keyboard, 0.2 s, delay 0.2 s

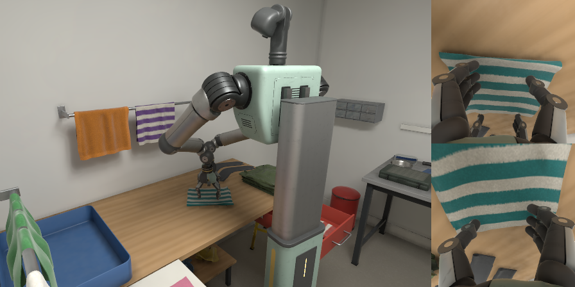R -40 715 1449, -3 100 -3, -100 -3 -4, 85, tips 0 -52 145, 23 50 147, 0 50 147, -23 50 147. L -36 714 1305, 4 100 3, -100 4 -3, 84, tips 0 52 146, 23 -50 147, 0 -50 147, -23 -50 147. Base. Camera 1550, 0 30 95, 100 -1 0

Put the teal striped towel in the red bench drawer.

R> f12 L> f12
